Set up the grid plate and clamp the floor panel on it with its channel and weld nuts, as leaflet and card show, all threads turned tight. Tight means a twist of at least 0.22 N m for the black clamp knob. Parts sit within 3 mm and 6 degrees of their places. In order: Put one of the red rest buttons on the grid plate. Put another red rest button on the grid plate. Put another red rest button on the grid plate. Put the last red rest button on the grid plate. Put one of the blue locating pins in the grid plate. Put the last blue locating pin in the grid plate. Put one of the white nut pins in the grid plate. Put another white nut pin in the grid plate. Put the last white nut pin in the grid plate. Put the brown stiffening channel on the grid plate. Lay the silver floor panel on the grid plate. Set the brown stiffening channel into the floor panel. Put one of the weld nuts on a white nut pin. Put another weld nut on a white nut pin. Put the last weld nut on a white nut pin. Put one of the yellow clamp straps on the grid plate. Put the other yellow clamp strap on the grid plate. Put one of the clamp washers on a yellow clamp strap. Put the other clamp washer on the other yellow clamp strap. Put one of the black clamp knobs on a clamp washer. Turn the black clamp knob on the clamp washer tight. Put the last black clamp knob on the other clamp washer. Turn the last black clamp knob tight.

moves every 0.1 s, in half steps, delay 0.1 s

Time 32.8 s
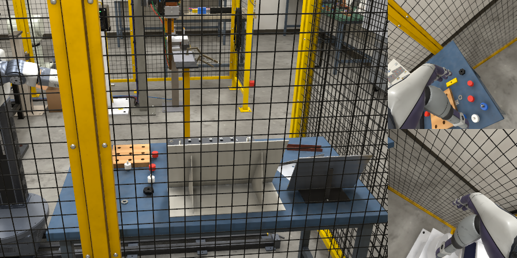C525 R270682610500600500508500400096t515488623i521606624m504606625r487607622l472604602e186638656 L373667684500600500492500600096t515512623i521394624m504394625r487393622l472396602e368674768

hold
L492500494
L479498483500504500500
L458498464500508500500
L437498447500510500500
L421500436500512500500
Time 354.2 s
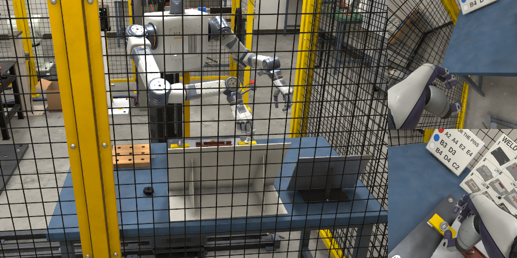C525 R559701674513599507533502406032t518516615i517581619m506545588r490540566l479539559e463652670 L610699748495600496435500576035t515478624i524428625m506428625r490460566l478461559e572661847

Rt500476504i505516503m500555528
Rt498487500i505505501m503535508
Rt498495499i503503499m502518500
hold
hold
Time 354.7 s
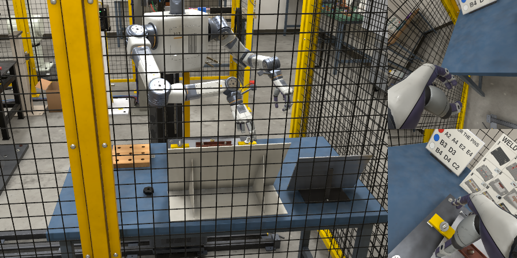C525 R559701674513599507533502406096t516488623i523603625m506604625r490540566l479539559e463652670 L610699748495600496435500576035t515478624i524428625m506428625r490460566l478461559e572661847

hold
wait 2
R486500491500498500500t500514502i501494500m500491501
R469502478t500517502i501491500m500487501
R444506457500498502500t500516501m500488500
R423508444498496502500t500511499i500491499m500489499e420490470
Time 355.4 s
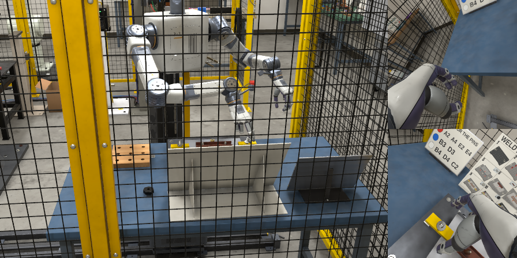C525 R556701672513599507534502406084t515498625i524596626m506599626r490540566l479539559e460652669 L610699748495600496435500576035t515478624i524428625m506428625r490460566l478461559e572661847

R411510434498496502500t499511500i500490500m500489500e406484469
R406510433498496504500t499507500i500489500m500488500e403482473
R409512435498496504500t500504500i499500500m501500500e405482481
R409512435498494504500t500507500i499500500m500500499r500500498l500500499e405480487
R406512433498494504500t500499500i500499500m500499500r499500500l500500501e406478493
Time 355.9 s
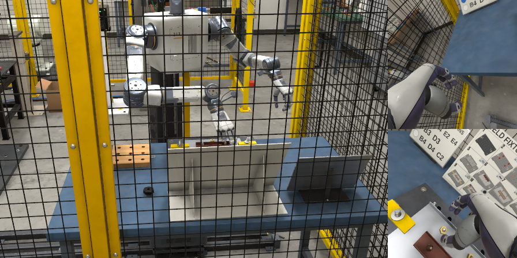C525 R532704654510599506538502407056t515513624i523584626m506585625r490540566l479539559e432647662 L610699748495600496435500576035t515478624i524428625m506428625r490460566l478461559e572661847

R408512433498496504500t500503500i500495500m500494500r500500499l500500499e410476499
R408510433498496504500t500499500i501497500m500496500r500500501l500500501e414474502
R408510433498496504500i500500499m500499500e418474506
R406512433498496504500t500505500i500498500m500498500r500501500l501500500e418474510
R408512433498496502500t500501500i500497500r500500501l501500500e426472512
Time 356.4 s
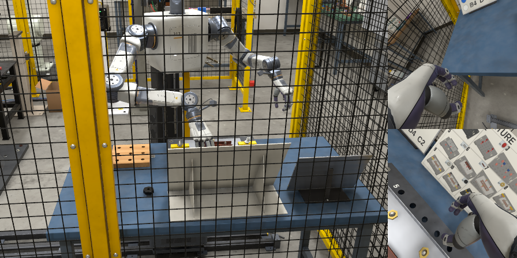C525 R508707637506600505541501409051t515515624i524581625m506581625r490540566l478539560e410641663 L610699748495600496435500576035t515478624i524428625m506428625r490460566l478461559e572661847

R406512433498496502500t500503500r500500499e431470514
R408510433496496504500t500498500m500499500r500500501
R408510433496496504500t500498500
R408510433498496504500
R406512433498494502500
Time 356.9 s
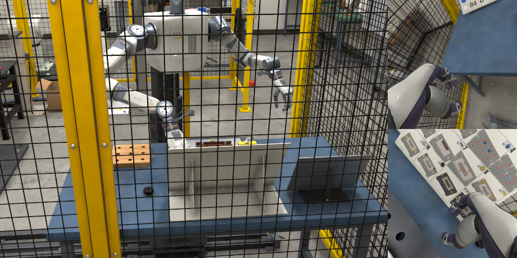C525 R486709621503600503545501411047t515516624i524578625m506579625r490540566l479539559e398636666 L610699748495600496435500576035t515478624i524428625m506428625r490460566l478461559e572661847

R409512435498494502500
R411510436496496502500e472476509
R417508438496496502500
R433510451
R452514466498498502500
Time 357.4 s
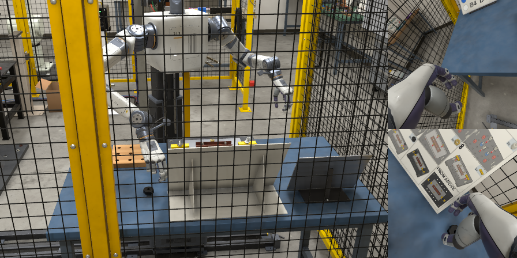C525 R461712603501600500549500413048t515515624i524578625m506579625r490540566l479539559e388630669 L610699748495600496435500576035t515478624i524428625m506428625r490460566l478461559e572661847

R473520479
R483526489500500502500
R494520496
hold
hold
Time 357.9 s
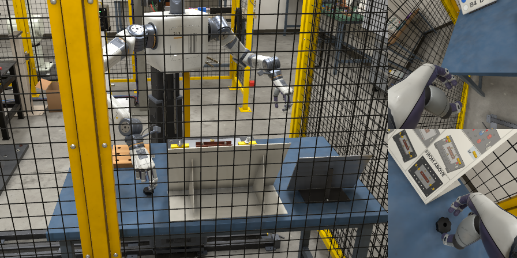C525 R455717599500600500550500413048t515515624i524578625m506579625r490540566l479539559e389631669 L610699748495600496435500576035t515478624i524428625m506428625r490460566l478461559e572661847

R500500500
R500502500
R500516500500504500500
R500530498500506500500
R500536500
R500532500
